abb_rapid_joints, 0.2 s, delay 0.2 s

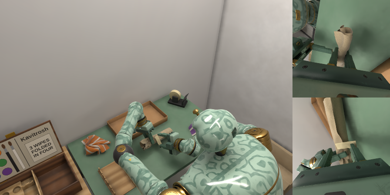R joints 74 24 -88 132 34 -118 45, 503 -18 79, 89 21 -41, -44 15 -88, 57. L joints 99 7 -84 57 155 -130 23, 538 28 67, -46 -11 -88, 86 20 -47, 20. Torso joints 201. Base. Camera -163 510 1087, 64 -43 -64, -58 -81 -4
T_ROB_R: MoveAbsJ [73.6,24.5,-87.7,132.5,34.5,-117.5,44.9], vmax, fine, tool0;
T_ROB_R: g_MoveTo 57.0;
T_ROB_L: MoveAbsJ [98.9,7.2,-83.7,57.2,154.6,-129.9,23.1], vmax, fine, tool0;
T_ROB_L: g_MoveTo 19.5;
Set_torso [200.6];
Set_base [0.0,0.0,0.0];

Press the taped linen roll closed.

T_ROB_R: MoveAbsJ [75.9,24.7,-89.6,129.5,33.1,-112.9,44.7], vmax, fine, tool0;
T_ROB_L: MoveAbsJ [99.0,7.3,-83.6,57.4,154.7,-129.9,23.1], vmax, fine, tool0;
T_ROB_L: g_MoveTo 16.8;
Set_base [0.2,0.0,0.0];
